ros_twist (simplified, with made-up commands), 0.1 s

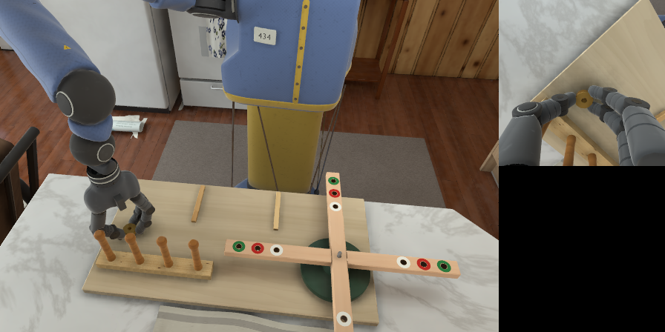R 705 -284 45, 0 0 -100, -76 65 0, 17, tips 0 -20 175, 15 20 176, -15 21 177. Base. Camera 1133 89 764, -68 -13 -72, -19 98 0

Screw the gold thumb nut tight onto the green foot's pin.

twist: {linear: {x: 0.000, y: -0.002, z: 0.164}, angular: {x: 0.00, y: 0.00, z: 0.00}}
gripper: {position: 0.002}
thumb: {thumb_x: 0.000, thumb_y: 0.000, thumb_z: 0.000}
index: {index_x: 0.000, index_y: 0.000, index_z: 0.000}
middle: {middle_x: 0.000, middle_y: 0.000, middle_z: 0.000}
cmd_vel: {linear: {x: 0.000, y: 0.000}, angular: {z: 0.00}}
